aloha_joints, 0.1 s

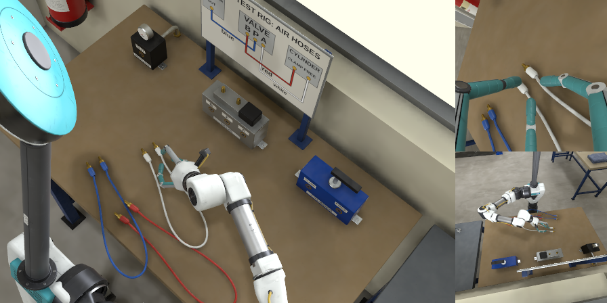R joints 119 54 -90 118 -70 47 -14, 548 42 59, 21 72 -66, -18 -63 -75, 32, tips 0 -23 199, 19 11 200, -19 11 200. Torso joints 136. Base. Camera 82 -546 1556, 36 28 -89, 66 -75 3
[2.076, 0.944, -1.574, 2.053, -1.224, 0.820, -0.243, 0.18, 0.000, -0.023, 0.199, 0.019, 0.011, 0.200, -0.019, 0.011, 0.200, 0.136, 0.000, 0.000, 0.000]

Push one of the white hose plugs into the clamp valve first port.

[2.057, 0.899, -1.584, 2.026, -1.245, 0.799, -0.239, 0.15, 0.000, -0.021, 0.199, 0.016, 0.009, 0.199, -0.016, 0.009, 0.199, 0.136, 0.000, 0.000, 0.000]
